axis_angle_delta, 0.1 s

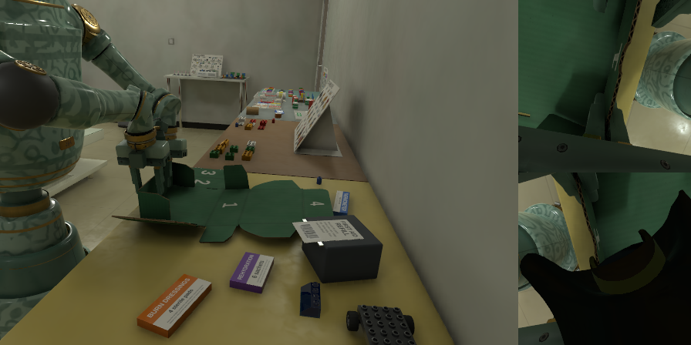R 384 -47 835, 4 14 -99, 100 0 4, 43. L 385 57 812, 4 -16 -99, -100 0 -4, 3. Base. Camera 717 -823 1176, -8 94 -33, 99 10 5

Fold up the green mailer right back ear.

right position: 0.8 -0.7 4.4; rotation: -0.52 0.19 -0.83 0.4; gripper: 7.6
left position: 0.0 0.0 0.0; rotation: -0.59 0.74 0.32 0.2; gripper: 0.0
base: 0.0 0.0 0.0
